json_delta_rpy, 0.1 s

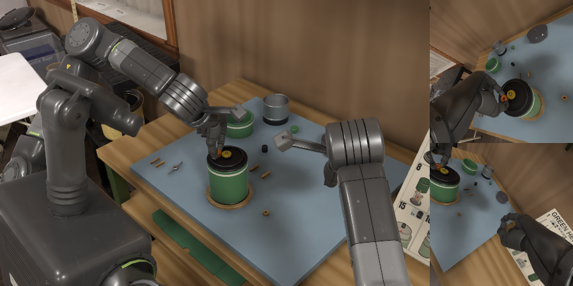R 449 -280 186, -1 0 -100, 88 47 -1, 0, tips 33 78 95, 29 109 121, 5 40 64, -10 38 59, -22 37 54. L 429 24 146, 0 0 -100, -89 -45 0, 5, tips 15 -32 124, 16 -60 125, 6 -44 66, -10 -42 59, -22 -41 53. Base. Camera -84 -587 745, 52 62 -59, 74 -67 -6

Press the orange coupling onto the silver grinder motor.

{"left": {"grip": 0.00, "middle": {"middle_x": 0.0, "middle_y": -0.4, "middle_z": -1.1}}}
